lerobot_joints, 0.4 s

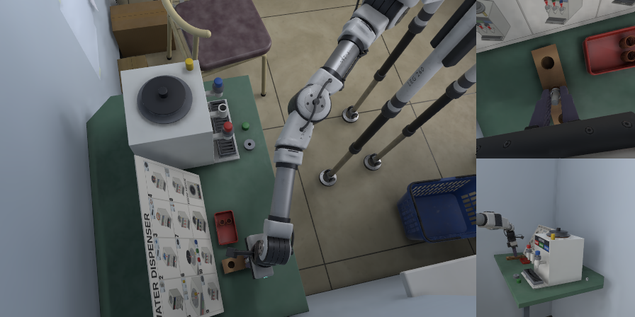R joints -30 82 -104 34 -94 73 -107, 761 499 34, 20 -3 -98, -10 -99 1, 17. Torso joints 674. Base. Camera 868 558 1121, -15 -32 -94, -95 30 5
{"j1.pos": -30.0, "j2.pos": 82.3, "j3.pos": -104.2, "j4.pos": 34.0, "j5.pos": -94.3, "j6.pos": 72.5, "j7.pos": -107.1, "grip.pos": 15, "t1.pos": 673.6, "forward.pos": 0.0, "left.pos": 0.0, "turn_left.pos": 0.0}

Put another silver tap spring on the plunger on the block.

{"j1.pos": -30.1, "j2.pos": 82.1, "j3.pos": -104.2, "j4.pos": 33.7, "j5.pos": -94.3, "j6.pos": 72.5, "j7.pos": -107.2, "grip.pos": 25, "t1.pos": 673.4, "forward.pos": -0.1, "left.pos": -0.1, "turn_left.pos": 0.0}
